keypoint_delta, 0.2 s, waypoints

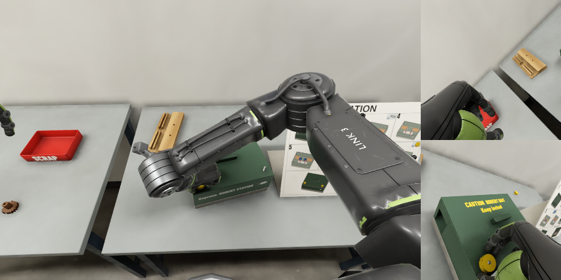R -29 511 282, 0 100 1, 66 -1 75, 35, tips 15 21 124, 24 71 126, 6 71 125, -10 40 65, -21 39 59. L -403 294 260, -1 100 0, -15 0 -99, 11, tips 15 -29 124, 15 -65 126, 6 -44 74, -10 -40 66, -21 -39 59. Base. Camera 627, 0 76 65, 100 0 0

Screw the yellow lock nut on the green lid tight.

R500494500503500503497500496t500501500i500500500m500501500r500500501l500500500 L500500500501500505499500496t500500500i500500500m500500500r500500500l501500499 B500500500
